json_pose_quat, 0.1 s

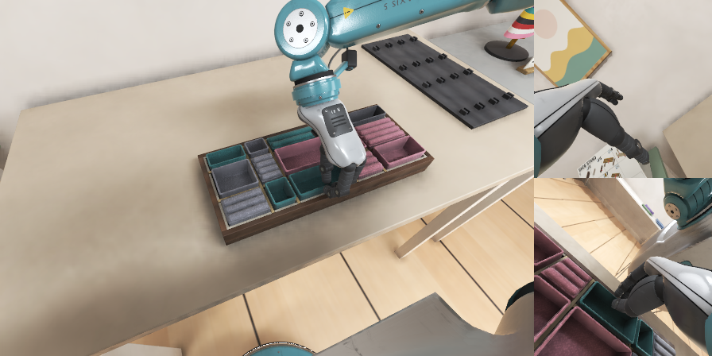R 377 -215 58, -6 1 -100, -100 -3 6, 4, tips 14 35 124, 20 54 124, 4 54 125. L 461 301 376, 57 0 -82, -82 1 -57, 96, tips 15 12 123, 21 -106 124, 4 -106 125. Base. Head -22 54. Camera 198 -28 393, 55 -22 -81, -37 -93 0
{"right": {"position": [0.377, -0.215, 0.058], "rotation": [0.018, 0.717, -0.696, -0.023], "gripper": 0.004, "thumb": [0.014, 0.035, 0.124], "index": [0.020, 0.054, 0.124], "middle": [0.004, 0.054, 0.125]}, "left": {"position": [0.461, 0.301, 0.376], "rotation": [0.213, -0.672, 0.677, -0.212], "gripper": 0.096, "thumb": [0.015, 0.012, 0.123], "index": [0.021, -0.106, 0.124], "middle": [0.004, -0.106, 0.125]}, "base": [0.000, 0.000, 0.000], "head": [-0.383, 0.941]}

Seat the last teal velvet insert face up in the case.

{"right": {"position": [0.376, -0.217, 0.083], "rotation": [0.017, 0.717, -0.696, -0.023], "gripper": 0.029, "thumb": [0.015, 0.022, 0.124], "index": [0.021, 0.069, 0.125], "middle": [0.004, 0.070, 0.125]}, "left": {"position": [0.460, 0.302, 0.376]}}
